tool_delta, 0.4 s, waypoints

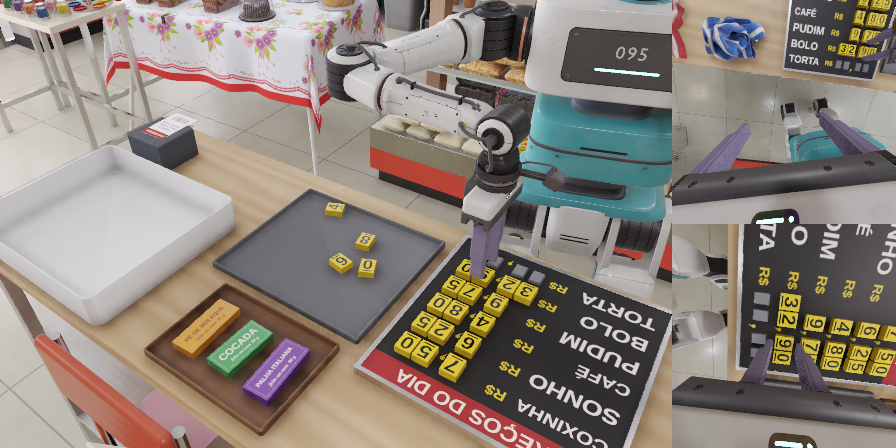R 227 669 740, 0 100 0, -60 0 -80, 41. L 576 415 748, 0 100 0, -93 0 36, 128. Base. Camera 1573, -3 61 79, 100 5 0

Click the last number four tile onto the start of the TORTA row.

R374492488500500549505 L500500500 B500500500
